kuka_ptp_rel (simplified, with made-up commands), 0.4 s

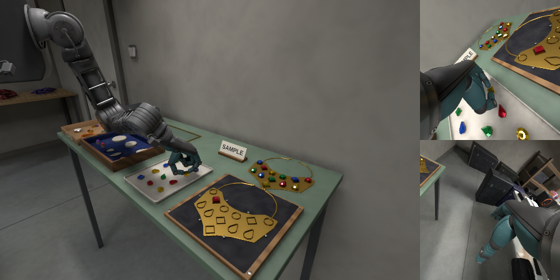R joints 23 -4 -57 120 -15 -115 49, 383 70 203, 0 0 -100, 100 0 0, 96, tips 15 -12 123, 21 106 124, 4 106 125, -13 107 122. L joints -8 13 17 111 -21 -96 70, 378 512 25, -1 0 -100, -1 -100 0, 5, tips 18 -32 107, 18 -59 108, 6 -43 70, -10 -40 62. Torso joints 440. Base. Camera 948 322 394, -83 40 -39, 44 90 -2

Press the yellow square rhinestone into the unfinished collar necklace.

L: PTP_REL {A1 11.04, A2 2.41, A3 -5.70, A4 -9.87, A5 0.96, A6 2.84, A7 -4.22}
L: GRIP(0.0)
L: SET_thumb({thumb_x -0.2, thumb_y -4.2, thumb_z -1.7})
L: SET_index({index_x 0.4, index_y 2.4, index_z -1.1})
L: SET_middle({middle_x 0.0, middle_y -0.1, middle_z -3.2})
L: SET_ring({ring_x 0.0, ring_y -1.0, ring_z -2.3})
